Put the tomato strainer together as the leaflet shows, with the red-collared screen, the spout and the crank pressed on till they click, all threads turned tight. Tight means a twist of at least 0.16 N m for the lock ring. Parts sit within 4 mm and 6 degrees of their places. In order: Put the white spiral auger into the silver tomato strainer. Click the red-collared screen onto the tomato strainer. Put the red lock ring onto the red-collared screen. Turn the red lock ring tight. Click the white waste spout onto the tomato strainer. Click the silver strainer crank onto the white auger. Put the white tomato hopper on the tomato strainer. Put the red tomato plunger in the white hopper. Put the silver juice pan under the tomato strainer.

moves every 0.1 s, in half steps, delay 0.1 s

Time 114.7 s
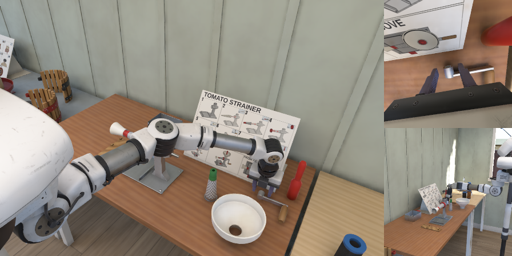C534 R576699434508598516589500455048e483623414

R500510502
hold
hold
R500500500500500500460
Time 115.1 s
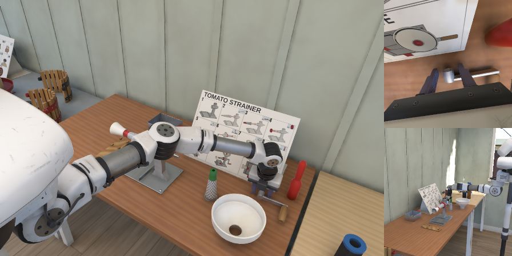C534 R576703435508598516589500455048e484625413

R500500500500500500460
R500500500500500500460
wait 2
R500500500500500500466
hold
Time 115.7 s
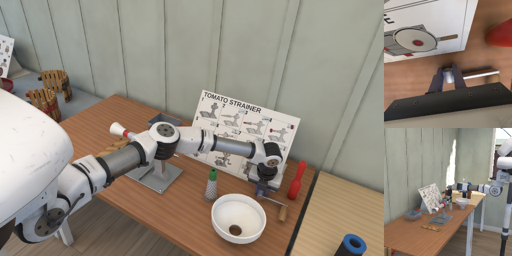C534 R576703435508598516589500455023e484625413

hold
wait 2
R500478500
R498456500498496500500
R480436500496476499500
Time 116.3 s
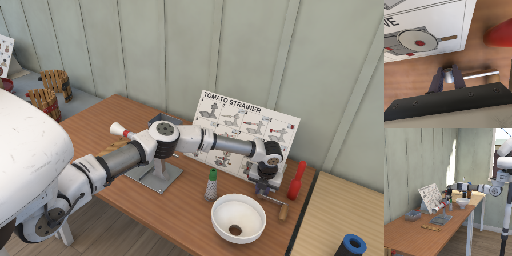C534 R576700435508598516589500455022e484624414

R457424501496456501500
R438414501496446501500
R424410502496444501500
R413412506496446501500
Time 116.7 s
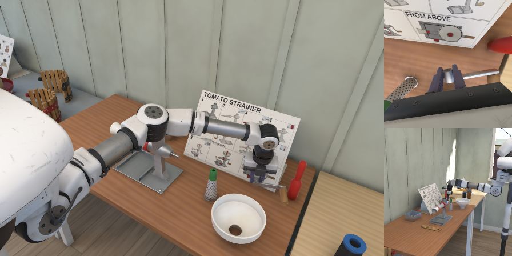C534 R566683435503599515599499486022e476613419

R407418507496444501500
R402428510497442503500
R397440513497442503500
R390456515500442502500
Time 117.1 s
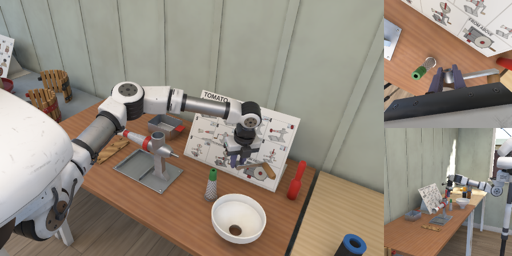C534 R545667437497599513596499528022e459600427

R388468517500440502500
R384482518501440504500e405476513
R382494518501444504500e406482509
R391502514502450502500e412478502
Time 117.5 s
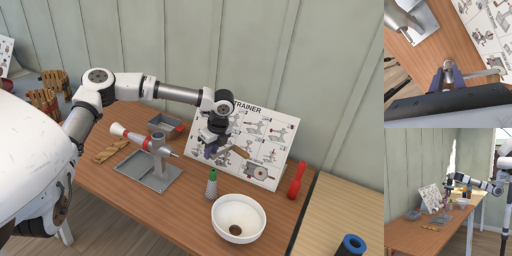C534 R520661441490599511574500567022e439592430

R404502510503460503500e423478496
R427500505502472502500e442488496
R453498502500482502500e459504499
R477498501e479508502
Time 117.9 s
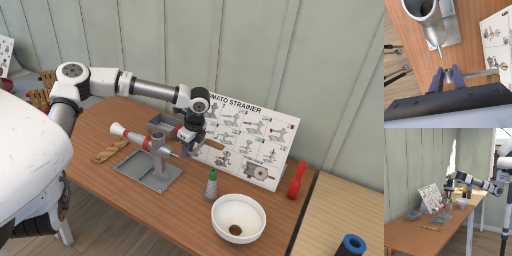C534 R503661443486599510555500583022e422588430

R494500501500498500500e494504501
Re498500500
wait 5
R498524502
R494544501
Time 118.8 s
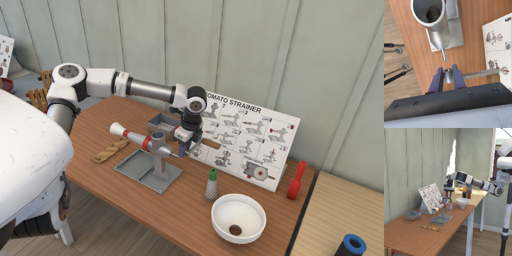C534 R500661443485599509552500585022e419589430

R489540504
R489520506502500498500
R491508504
hold
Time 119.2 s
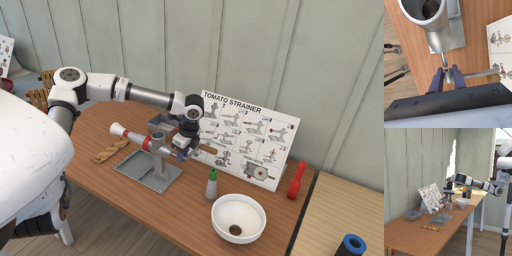C534 R498668444486599509552500585022e418592431

hold
hold
hold
R496498501
R493500505
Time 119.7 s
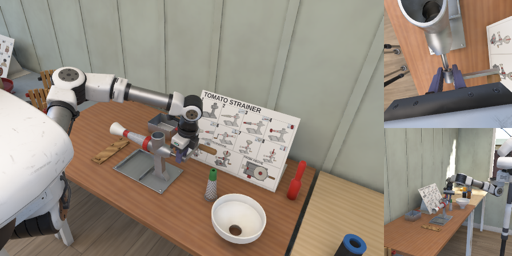C534 R497669444486599510552499585022e417592431

R491500506
R491500506
R491498506
R491498506
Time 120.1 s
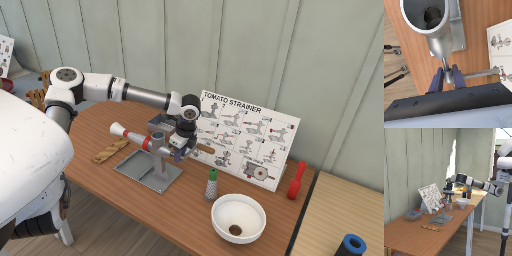C534 R496669445486599510552499585022e415592431

R493500505
R495500505
R495498503
R495498503
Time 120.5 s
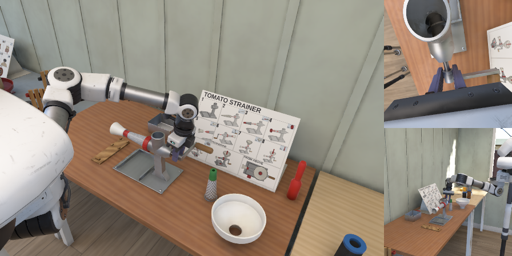C534 R494669446486599509552499585022e414592430

R495498503
R495500503
R497500503
R497498503
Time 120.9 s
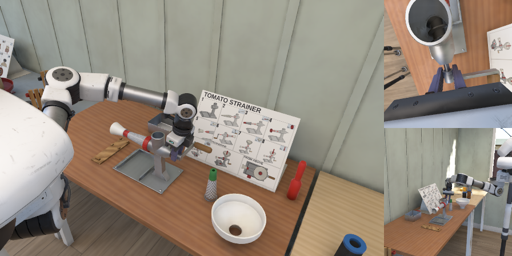C534 R493669446486599510552499585022e413592430

R495498503
R495498503
R495498503
R495498503
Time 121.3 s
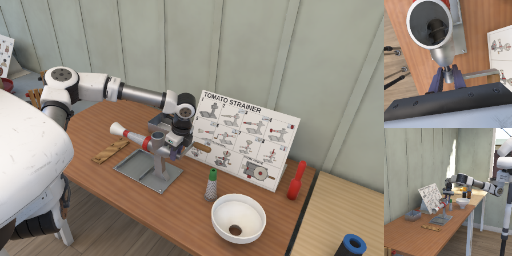C534 R492669447486599509552499585022e412592430

R495500505
R493500505
R492498507
R491498506
R500500500500500500500
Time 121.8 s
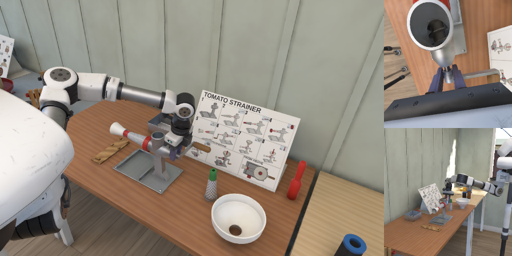C534 R492669447487599509552499585022e411592430

hold
hold
R498500502
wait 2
R500500500
hold
R502500498
hold
